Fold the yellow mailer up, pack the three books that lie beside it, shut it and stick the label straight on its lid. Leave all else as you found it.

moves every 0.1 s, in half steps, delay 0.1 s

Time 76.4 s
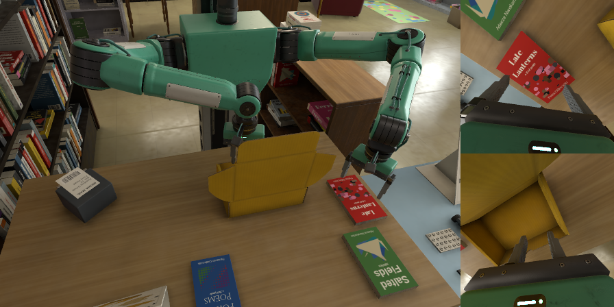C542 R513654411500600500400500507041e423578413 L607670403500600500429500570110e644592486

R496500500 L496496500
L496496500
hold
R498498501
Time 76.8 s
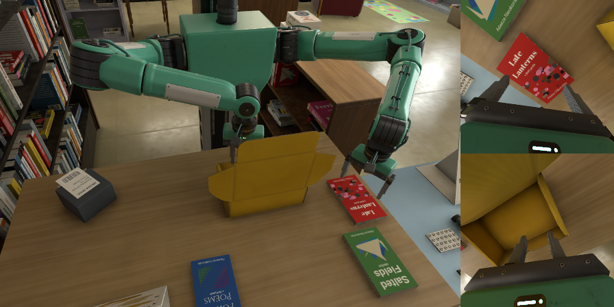C542 R513655411500600500400500507041e422578413 L606669402500600500429500570110e644592485

hold
L498518501
L498552501
L500566500
L500556500
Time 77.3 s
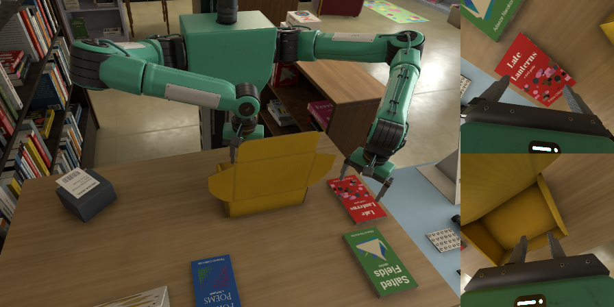C542 R513655411500600500400500507041e422578413 L606677402500600500429500570110e644596484

L498540501e497518488
L498534501e495510489
L492534511500494500500
L479534526500480500500
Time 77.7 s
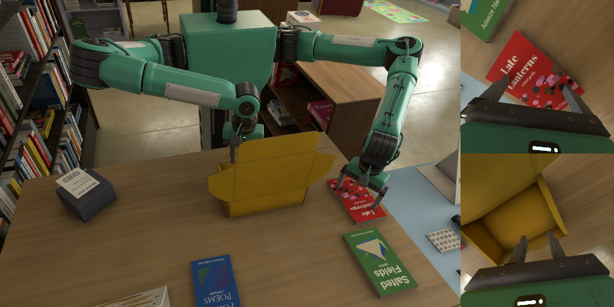C542 R513654411500600500400500507041e422578413 L606682402500600500428500570109e643597482

L471534541500472500500
L469534546500468500500
L466534550502466499500
L464534550502466499500
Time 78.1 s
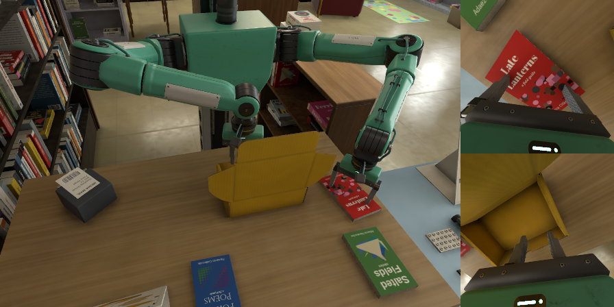C542 R513655411500600500400500507041e422578413 L601682407500600499418500557109e645596485

L464534550502466499500e501500502
L464534550502466499500
R519500511500508500500 L472534543502472499500
R555504531500522500500
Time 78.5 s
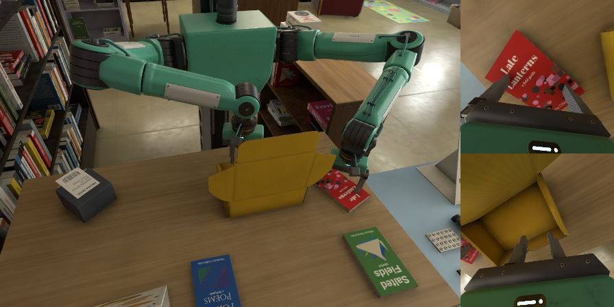C542 R513655411500600500400500507041e422578413 L594682415500600499407500536109e645594487

R582508547500530500500e589490495 L496514515
R590510550500534500500e598488500 L499480512
R589508551500534500500e597490504 L508454498500504500488
R585506552499532498500e597492509 L522446476498514501500
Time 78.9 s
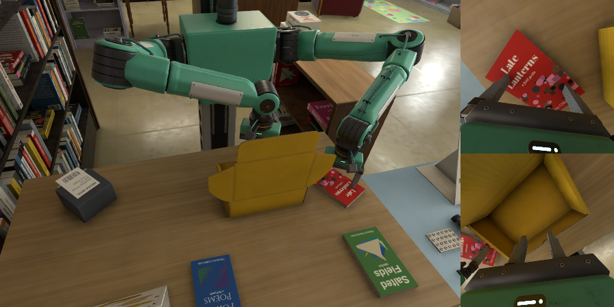C542 R528657419499600500404499527041e439576412 L593681418500600500405500531110e646593488

R583506553499532498500 L536462460500526500477
R585508552499534498500 L549480450500534500500
R586510550500534500500 L554488441500536500482
R586510550500532500500 L554488441499536498500
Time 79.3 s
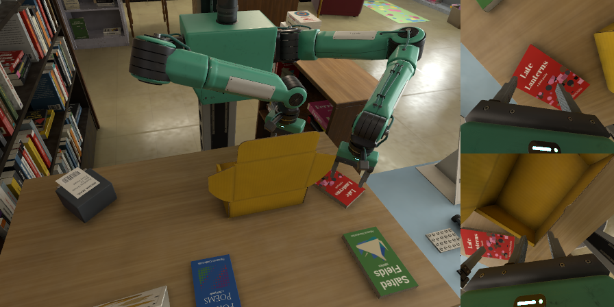C542 R547658430499600500414500550041e460575415 L601673410500600500412500547079e646592488

R585508552501532497500e591504532 L552488442499536498481e483506470
R585508552499534498500 L555488443499538498500e481504469
R564506540499526498500 L541490456499530498500
R529502519 L519496480
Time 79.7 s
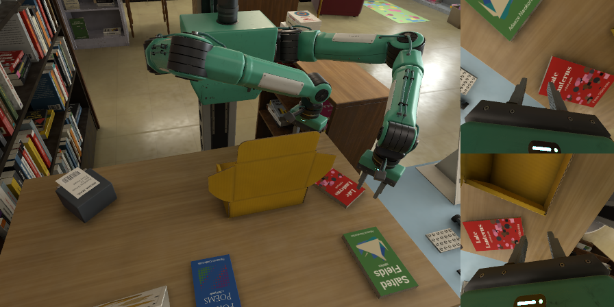C542 R568661441499600500431499572041e484576424 L614671396500600500430500572042e642594482

hold
hold
hold
R499500503
